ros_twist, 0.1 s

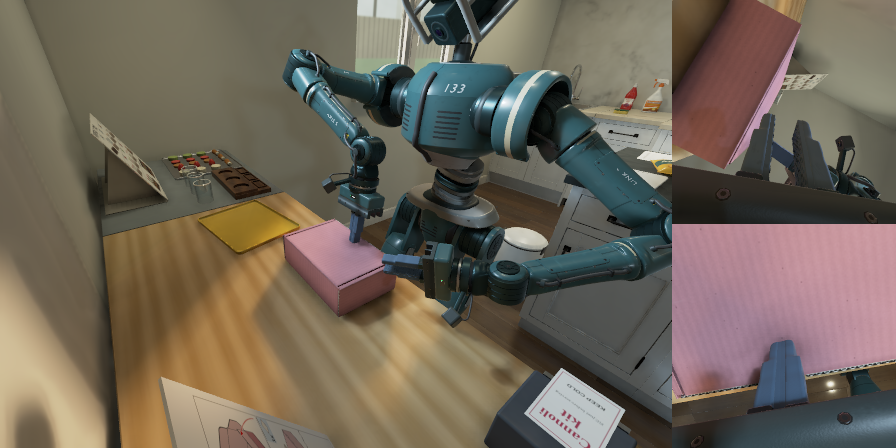R 376 37 90, 14 2 -99, 0 -100 -2, 0. L 401 181 107, 47 -87 -15, 27 -2 96, 18. Base. Camera 780 526 481, -51 -71 -49, -82 57 1

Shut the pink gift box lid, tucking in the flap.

right_twist: {linear: {x: -0.004, y: 0.001, z: -0.033}, angular: {x: 0.00, y: 0.00, z: 0.00}}
right_gripper: {position: 0.000}
left_twist: {linear: {x: 0.000, y: 0.000, z: 0.000}, angular: {x: 0.00, y: 0.00, z: 0.00}}
left_gripper: {position: 0.018}
cmd_vel: {linear: {x: 0.000, y: 0.000}, angular: {z: 0.00}}
